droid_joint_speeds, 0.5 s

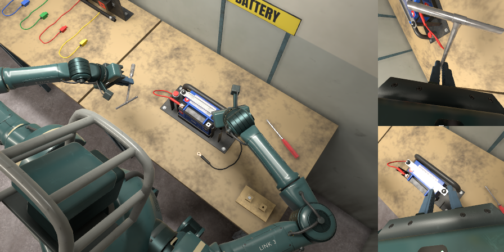R joints 86 35 -90 105 -108 56 25, 511 -26 963, 37 43 -82, 76 -64 0, 32. L joints 45 96 -57 131 -105 43 -89, 406 328 952, 54 -25 -81, -59 57 -57, 7. Torso joints 389. Base. Camera 115 -216 1861, 29 26 -92, 61 -79 -4

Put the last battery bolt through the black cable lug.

[0.00, 0.00, 0.00, 0.00, 0.00, 0.00, 0.00, 0.71, -0.21, -0.02, -0.11, -0.22, -0.28, 0.02, -1.08, 1.00, 0.000, 0.000, 0.000, 0.000]
